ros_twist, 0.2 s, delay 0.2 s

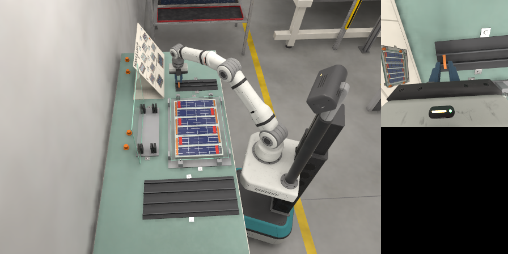R 679 -296 49, 0 0 -100, -94 -35 0, 18. Base. Camera 203 972 1322, 18 -58 -79, -95 -30 0

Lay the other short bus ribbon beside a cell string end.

twist: {linear: {x: 0.002, y: -0.003, z: -0.061}, angular: {x: 0.00, y: 0.00, z: 0.00}}
gripper: {position: 0.018}
cmd_vel: {linear: {x: 0.000, y: 0.000}, angular: {z: 0.00}}
